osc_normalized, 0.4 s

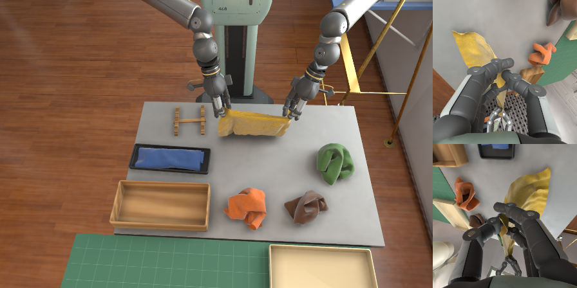R 646 -34 987, 33 23 -92, -94 -1 -34, 0, tips 0 -5 144, 23 -8 143, 0 8 149, -23 -3 144. L 649 204 986, 32 -33 -89, 94 0 34, 0, tips 0 3 143, 23 5 143, 0 -11 150, -23 3 143. Base. Camera 1346 13 1870, -54 -6 -84, -5 100 -4

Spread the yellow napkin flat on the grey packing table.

[0.194, -0.001, -0.122, 0.000, 0.000, 0.000, 1.00, 0.000, 0.000, 0.000, 0.000, 0.000, 0.000, 0.000, 0.000, 0.000, 0.000, 0.000, 0.000, 0.198, 0.001, -0.124, 0.000, 0.000, 0.000, 1.00, 0.000, 0.000, 0.000, 0.000, 0.000, 0.000, 0.000, 0.000, 0.000, 0.000, 0.000, 0.000, 0.000, 0.000, 0.000]
